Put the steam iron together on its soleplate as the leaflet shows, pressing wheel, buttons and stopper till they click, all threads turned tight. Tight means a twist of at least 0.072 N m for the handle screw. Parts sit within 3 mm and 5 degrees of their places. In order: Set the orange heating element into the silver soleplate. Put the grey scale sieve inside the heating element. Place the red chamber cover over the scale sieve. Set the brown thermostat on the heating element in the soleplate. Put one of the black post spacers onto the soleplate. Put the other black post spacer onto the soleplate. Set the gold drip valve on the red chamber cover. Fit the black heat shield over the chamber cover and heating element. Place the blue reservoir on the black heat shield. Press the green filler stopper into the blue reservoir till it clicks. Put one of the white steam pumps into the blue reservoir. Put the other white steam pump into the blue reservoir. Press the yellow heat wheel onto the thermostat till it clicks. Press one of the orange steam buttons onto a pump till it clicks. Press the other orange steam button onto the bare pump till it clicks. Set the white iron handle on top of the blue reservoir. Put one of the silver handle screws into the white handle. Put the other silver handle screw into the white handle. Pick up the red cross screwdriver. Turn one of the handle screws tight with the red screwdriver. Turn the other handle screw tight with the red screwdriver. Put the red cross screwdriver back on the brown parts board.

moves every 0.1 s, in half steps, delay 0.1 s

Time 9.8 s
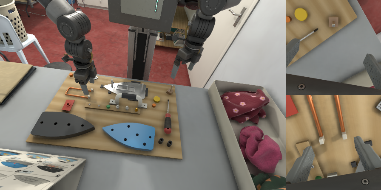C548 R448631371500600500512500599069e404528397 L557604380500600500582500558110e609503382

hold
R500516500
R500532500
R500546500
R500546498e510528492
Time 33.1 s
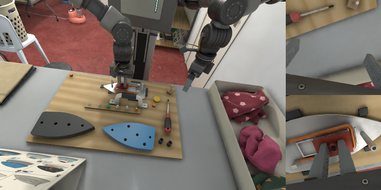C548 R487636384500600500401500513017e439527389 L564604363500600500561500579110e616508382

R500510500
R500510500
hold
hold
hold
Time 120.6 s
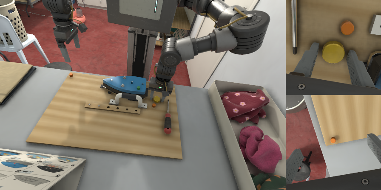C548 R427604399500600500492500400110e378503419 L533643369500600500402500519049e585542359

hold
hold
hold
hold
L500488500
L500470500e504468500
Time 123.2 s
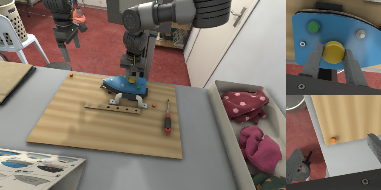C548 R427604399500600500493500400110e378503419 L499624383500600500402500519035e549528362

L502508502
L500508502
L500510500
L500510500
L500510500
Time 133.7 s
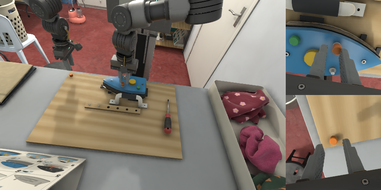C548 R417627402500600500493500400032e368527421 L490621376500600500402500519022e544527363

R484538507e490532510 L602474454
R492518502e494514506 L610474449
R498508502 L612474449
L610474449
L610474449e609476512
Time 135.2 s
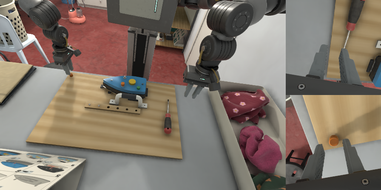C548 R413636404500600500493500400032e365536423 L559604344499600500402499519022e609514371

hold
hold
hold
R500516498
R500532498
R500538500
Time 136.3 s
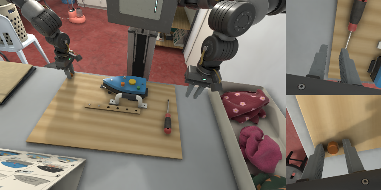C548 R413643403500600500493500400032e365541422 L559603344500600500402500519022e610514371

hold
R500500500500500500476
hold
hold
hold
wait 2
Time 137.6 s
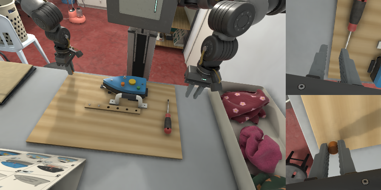C548 R415637403500600500493500400016e367537420 L559603344500600500402500519022e610514371

R613472481e594472406
R621476481
R619474481
R621474481
R619474481
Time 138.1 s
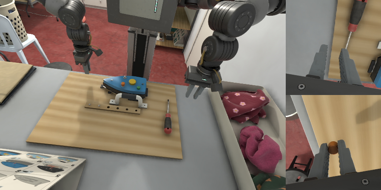C548 R442629399500600500493500400016e389531400 L559604344500600500402500519022e610514371

R621476481e616478445
R621474479e618476455
R619474479e617476465
R615476481
R607478484
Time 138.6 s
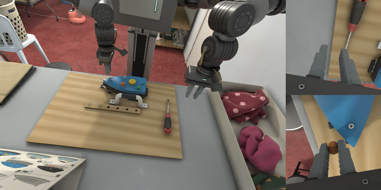C548 R471623394500600500493500400016e418526387 L559604344500600500402500519022e610514371

R588486486
R558504492
R528514495
R508512498
hold
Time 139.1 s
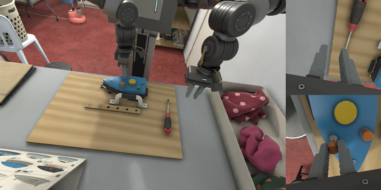C548 R489622391500600500493500400016e435526384 L560604344500600500402500519022e610514371

hold
R500500502
hold
hold
R500502500
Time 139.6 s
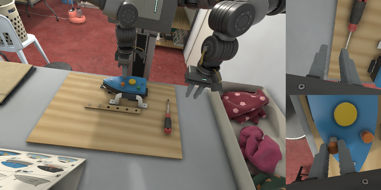C548 R489622391500600500493500400016e435526384 L559604344500600500402500519022e610514371

R500504502
R500508504
R500510502
R500510500
R500510500
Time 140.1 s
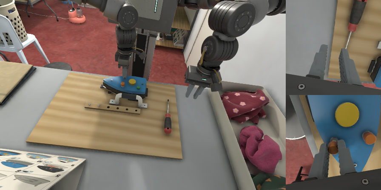C548 R489624392500600500493500400016e435527384 L559604344500600500402500519022e610514371

R500510500
R500508500
R500506500
hold
hold
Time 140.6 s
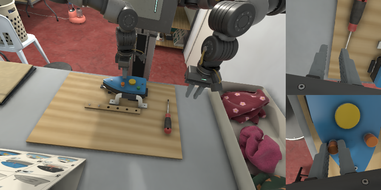C548 R489626392500600500493500400016e436529384 L559604344500600500402500519022e610514371

hold
R500506500
R500514500
R500518500
R498520500
R498520500
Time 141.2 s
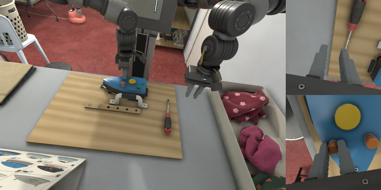C548 R489627392500600500493500400016e436530384 L559603344500600500402500519022e610514371

R498520500
hold
hold
R498508500
R498498500502500500510
R498496500502500500506
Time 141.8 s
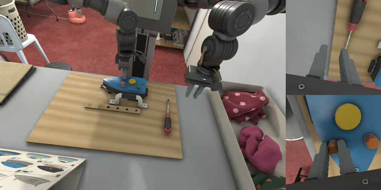C548 R489627392500600499493499400016e436530384 L559604344500600500402500519022e610514371

hold
hold
R500494500
R502480498
R502464492500500500504
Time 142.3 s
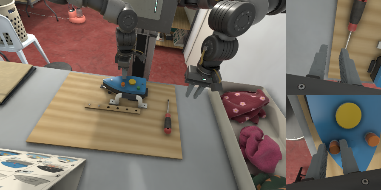C548 R489626392500600500493500400022e435530384 L559603344500600500402500519022e610514371

R507460466 L500500500
R515468435500500500514
R522480405
R526484389e532486501
R523486387e540488500
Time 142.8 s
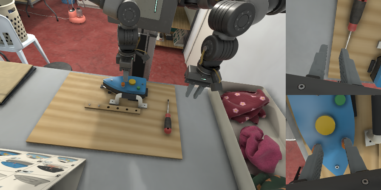C548 R492619379500600501493501400036e437524385 L559603344500600500402500519022e610514371

R522486399
R517490423498502500500
R512494447498502500503
R505498472
hold
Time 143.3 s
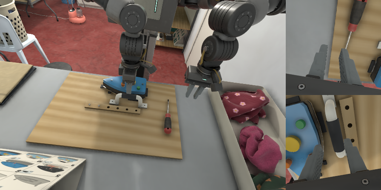C548 R497616359500600501492501400038e446523385 L559603344500600500402500519022e610514371

hold
hold
hold
hold
R500514500
R500530500
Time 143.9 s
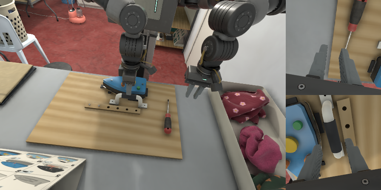C548 R497616359500600500492500400039e446523385 L559603344500600500402500519022e610514371

R500546502500498500500
R500552502
R500548502
R500542502
R500530500
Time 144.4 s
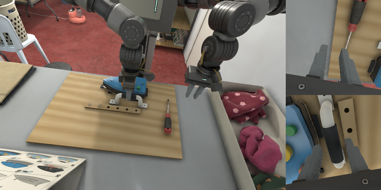C548 R497626359500600500493500400039e447530384 L559603344500600500402500519022e610514371

R500524500
R498512500
hold
hold
R500500500
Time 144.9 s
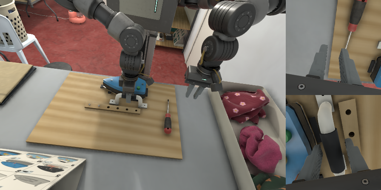C548 R497631359500600500492500400039e448533383 L559603344500600500402500519022e610514371

hold
R500500500500500500474
hold
hold
hold
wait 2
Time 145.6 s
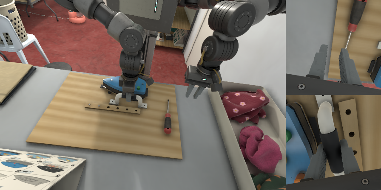C548 R497631359500600500492500400024e448533383 L559603344500600500402500519022e610514371

R500488500
R500470500
R500448500
R500432500
R500422502
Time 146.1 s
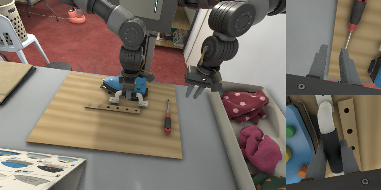C548 R497625359500600500492500400023e447530384 L559604344500600500402500519022e610514371

R500420502
R499428514
R495436534
R491456566
R486480593
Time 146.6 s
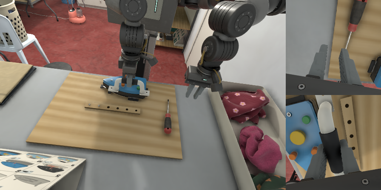C548 R496608363500600500492500400023e444518386 L559604343500600500402500519022e610514371

R484504603
R488520593
R493530568502502500500
R496534538e496522494
R499530518e500516496
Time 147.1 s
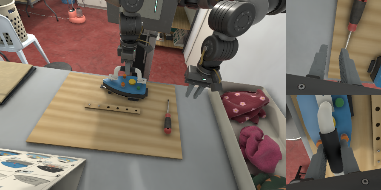C548 R493610383500600500492500400023e437517386 L559603344500600500402500519022e610514371

hold
hold
hold
hold
R498500500
R498504500
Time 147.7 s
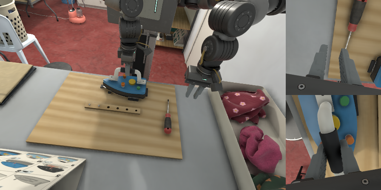C548 R493613384500600500492500400023e437520386 L559603344500600500402500519022e610514372

R498508500500498500500
R500508500
R500510500
R500510500
R500510500
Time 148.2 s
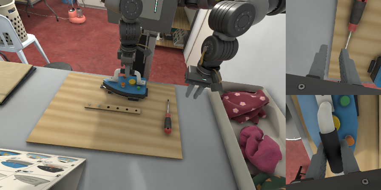C548 R493615384500600500492500400023e437521385 L559603344500600500402500519022e610514371

R500508500
R500506500
hold
R500500500
hold
hold
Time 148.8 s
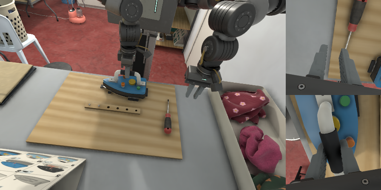C548 R493616384500600500492500400023e438522385 L559603344500600500402500519022e610514371

R500500500500500498511
hold
hold
hold
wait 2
R500488502
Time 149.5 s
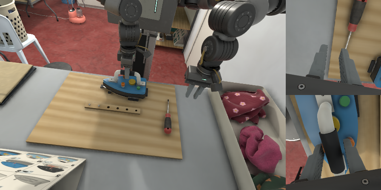C548 R493616384500600500492500400034e437522385 L559603344500600500402500519022e610514371

R500468502
R500446500
R500430500
R498422500
R498420500e499424526
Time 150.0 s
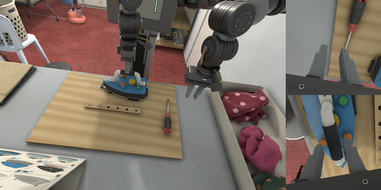C548 R493606384501600500492500400034e436516387 L559603344500600500402500519022e610514371

R490442490e495430526
R473474473
R454520454500500500495
R442558440
R435584435500500500491
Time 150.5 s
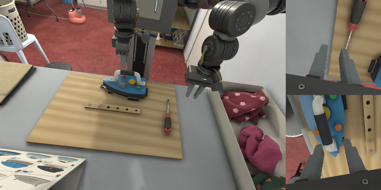C548 R487599378500600500492500400032e432506391 L560603344500600500402500519022e610514371

R433594435
R433594433
R435592435
R437588434
R437586438
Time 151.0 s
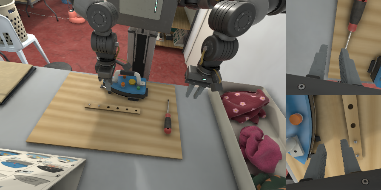C548 R472621362500600501492501400025e424521387 L559603344500600500402500519022e610514371

R448572448498500500497
R462552463
R479530477
hold
hold
